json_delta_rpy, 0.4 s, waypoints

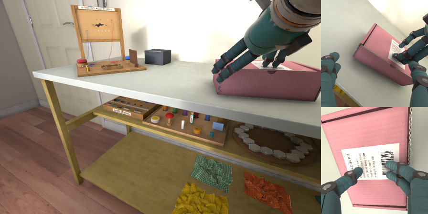R 695 -134 877, 16 1 -99, -99 3 -16, 44, tips 0 -31 146, 12 29 146, -12 30 146. L 565 -59 892, 87 5 -48, 31 -83 47, 126, tips 0 75 145, 12 -74 147, -12 -74 146. Base. Head 17 25. Camera 183 27 936, 86 26 -43, 29 -96 0

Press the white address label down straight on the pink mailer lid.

{"right": {"position": {"x": 20.5, "y": 3.8, "z": 19.2}, "rotation": {"roll": -0.2, "pitch": -5.8, "yaw": 1.4}, "thumb": {"thumb_x": 0.0, "thumb_y": 0.5, "thumb_z": 0.3}, "index": {"index_x": 0.0, "index_y": -0.3, "index_z": 0.5}, "middle": {"middle_x": 0.0, "middle_y": -0.2, "middle_z": 0.4}}, "left": {"position": {"x": 4.2, "y": -23.8, "z": -18.0}, "rotation": {"roll": 15.5, "pitch": -0.7, "yaw": -7.5}, "thumb": {"thumb_x": 0.0, "thumb_y": -0.2, "thumb_z": -0.1}, "index": {"index_x": 0.0, "index_y": -0.2, "index_z": 0.0}, "middle": {"middle_x": 0.0, "middle_y": 0.1, "middle_z": 0.1}}, "base": {"forward": -0.1, "left": 0.0, "turn_left": 0.0}, "head": {"pan": -0.1, "tilt": 0.0}}
